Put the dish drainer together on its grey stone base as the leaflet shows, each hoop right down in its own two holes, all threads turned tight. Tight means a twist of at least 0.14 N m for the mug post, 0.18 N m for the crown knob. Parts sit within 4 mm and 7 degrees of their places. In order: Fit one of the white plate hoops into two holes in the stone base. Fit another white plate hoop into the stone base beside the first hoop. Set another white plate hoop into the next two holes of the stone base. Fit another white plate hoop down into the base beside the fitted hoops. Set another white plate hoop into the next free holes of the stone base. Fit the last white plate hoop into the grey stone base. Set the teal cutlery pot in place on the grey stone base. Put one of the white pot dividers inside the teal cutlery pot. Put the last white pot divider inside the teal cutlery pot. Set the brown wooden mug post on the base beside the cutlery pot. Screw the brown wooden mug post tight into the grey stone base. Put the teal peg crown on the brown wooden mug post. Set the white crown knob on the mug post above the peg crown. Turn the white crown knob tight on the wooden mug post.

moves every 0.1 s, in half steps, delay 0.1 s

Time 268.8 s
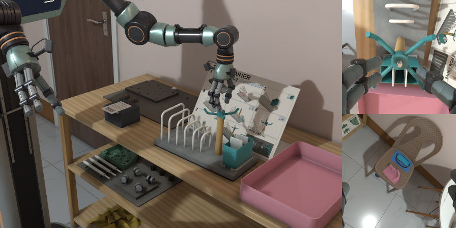C526 R432595450548576456490455411126t500425646i512574647m488574647e352608495 L545645580500600495567504574044t500531646i512470647m488470647e472589613

L518448571473474503500t500497500i500503500m500503500
L522460585473470503500t500496499i500503499m500503499
L526466592476468501500t500501500i500500501m500500501
L527468596480466502500t500500501i500501500m500501500
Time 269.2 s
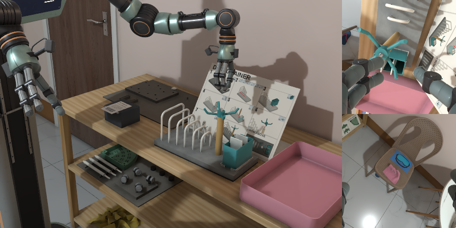C526 R432595450548576456490455411126t500425646i512574647m488574647e352608495 L550635595501598478551519584038t500528645i512473646m488473646e474586630

L526470592482468502500
L524468593482466502500i500501500
L520468591482466502500
L520464591484464502500t500500499
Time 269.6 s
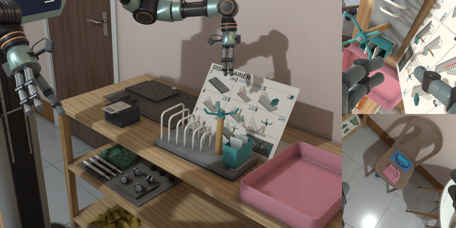C526 R432595450548576456490455411126t500425646i512574647m488574647e352608495 L556628614506594466528531591038t500528646i512473647m488473647e474579648

L516464588486466502500
L509468578488470503500
L505472563490474503500
L500482536494484503500
